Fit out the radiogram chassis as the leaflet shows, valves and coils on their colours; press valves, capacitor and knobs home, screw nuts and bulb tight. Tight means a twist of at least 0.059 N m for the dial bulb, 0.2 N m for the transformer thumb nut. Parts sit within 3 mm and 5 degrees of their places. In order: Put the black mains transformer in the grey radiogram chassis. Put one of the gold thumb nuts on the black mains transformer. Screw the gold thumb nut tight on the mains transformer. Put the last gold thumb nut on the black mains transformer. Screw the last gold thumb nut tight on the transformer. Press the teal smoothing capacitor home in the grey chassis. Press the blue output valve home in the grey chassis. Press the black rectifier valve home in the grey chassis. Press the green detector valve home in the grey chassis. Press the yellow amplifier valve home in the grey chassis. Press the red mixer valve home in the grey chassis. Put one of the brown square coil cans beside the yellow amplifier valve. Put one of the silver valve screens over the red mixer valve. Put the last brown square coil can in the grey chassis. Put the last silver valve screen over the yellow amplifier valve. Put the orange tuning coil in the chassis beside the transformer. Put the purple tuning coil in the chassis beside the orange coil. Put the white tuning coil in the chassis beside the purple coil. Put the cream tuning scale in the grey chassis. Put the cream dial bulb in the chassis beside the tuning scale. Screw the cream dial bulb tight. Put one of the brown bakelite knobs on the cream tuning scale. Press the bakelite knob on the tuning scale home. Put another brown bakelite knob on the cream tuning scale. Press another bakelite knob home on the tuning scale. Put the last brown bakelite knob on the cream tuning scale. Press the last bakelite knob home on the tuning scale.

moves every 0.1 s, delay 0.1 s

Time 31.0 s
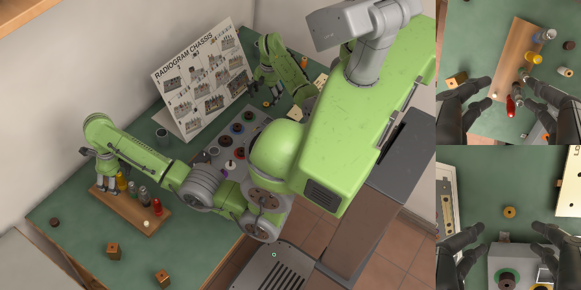C554 R547816537499600498585500447068t519458646i518542646m482542647r482458646e581755469 L425786425500600500530500595050t518533647i518467647m482467647r482533647e492737390

R501518499
R500509499
hold
hold
hold
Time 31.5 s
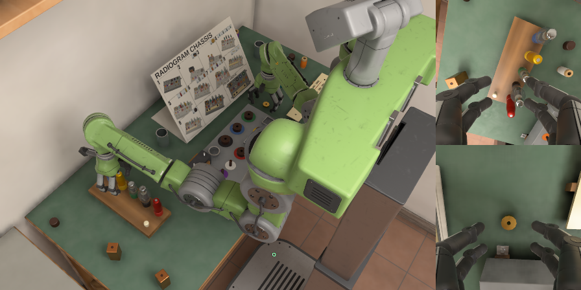C554 R547823538499600499585500447068t519458646i518542646m482542647r482458646e581757469 L425786425500600500530500595050t518533647i518467647m482467647r482533647e492737390

hold
R500499499
hold
R500499499
R500499499
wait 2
R501500499t500503500i500497500m500497500r500503500
R501502499t500509500i500492500m500492500r500508500
R501503498501500499500t500512500i500488500m500488500r500512500
R501503498t500504500i500496500m500496500r500503500
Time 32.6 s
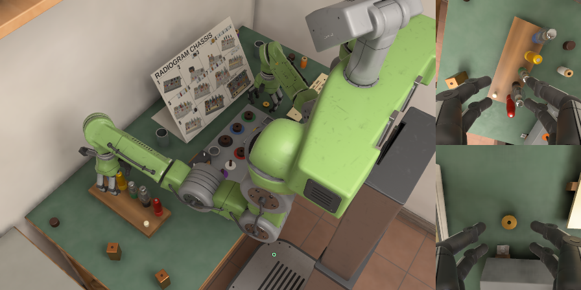C554 R547824538499600499585500447057t519464646i518537646m482537647r482463646e581757469 L425786425500600500530500595050t518533647i518467647m482467647r482533647e492737390

R501505498t500510498i500485497m500485497r500515497
R501509499t500502500i500498500m500498500r500502500
R501510499t500502500i500497500m500497500r500503500
R501508499t500514497i500481495m500481495r500518495
R501504500t500501501i500500501m500500501r500500501
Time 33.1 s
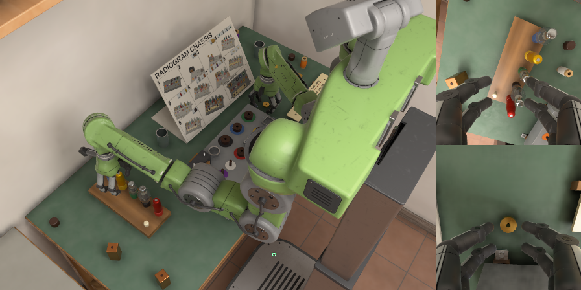C554 R547828537500600500585500447039t519472646i518527646m482527646r482473646e581758468 L425786425500600500530500595050t518533647i518467647m482467647r482533647e492737390

hold
Rt500492502i500510503
Rt500497500
Rt500504500i500496500m500496500r500503500
Rt500511500i500490500m500490500r500509500
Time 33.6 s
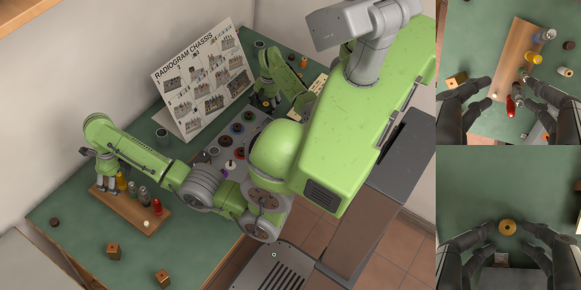C554 R547828538500600500585500447040t519472647i518528647m482528647r482473647e581758468 L425786425500600500530500595050t518533647i518467647m482467647r482533647e492737390

Rt500507500i500494500m500494500r500506500
Rt500510497i500484495m500485495r500515496
Rt500503500i500497500m500497500r500502500
Rt500502499i500497499m500498499r500502499
Rt500515495i500480492m500484494r500516494
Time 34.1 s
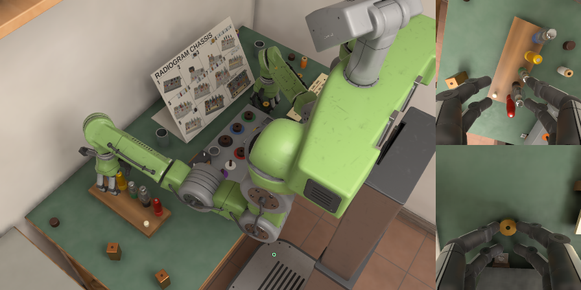C554 R547828538500600500585500447022t519481647i518519647m482515645r482484645e581758468 L425786425500600500530500595050t518533647i518467647m482467647r482533647e492737390

Rt500525488i500464481m500469483r500532483
R500496499500499500500t500527486i500462478m500469481r500531481
R498478497500498500500t500526488i500464481m500478488r500522488
R494458495500495500500t500522490i500469485m500483491r500517491
R486450490500490500500t500520492i500471487m500485493r500515493
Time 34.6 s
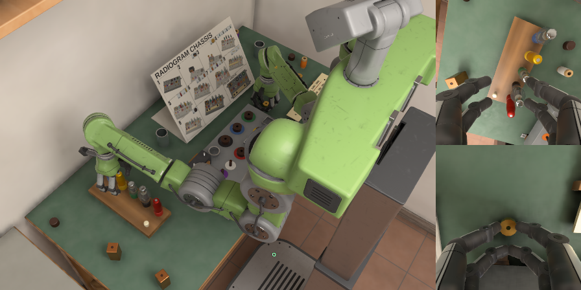C554 R547823537500600500586500449018t519484646i518517646m482505641r482495642e581756468 L425786425500600500530500595050t518533647i518467647m482467647r482533647e492737390

R476454485500483500500t500517493i500474489m500488495r500512495
R466464479500477500500t500515494i500476490m500491496r500510496
R460472475499473500500t500514495i500479492m500493497r500507497
R457478472499470499500t500512496i500482494m500495498r500505498
R456481471499469500500t500511496i500484494m500497499r500503499
